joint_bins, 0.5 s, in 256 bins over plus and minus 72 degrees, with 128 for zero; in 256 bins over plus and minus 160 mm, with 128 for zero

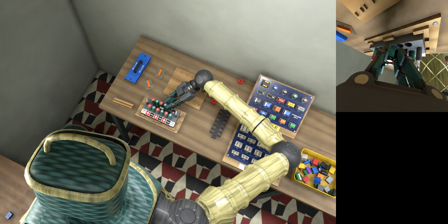R joints 62 39 95 100 110 68 99, 601 0 883, -44 54 -72, -76 -64 -2, 22. Torso joints 785. Base. Camera 64 -168 2269, 33 11 -94, 34 -94 1

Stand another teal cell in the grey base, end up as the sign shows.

140 124 121 132 107 137 133 51 128 128 128 128
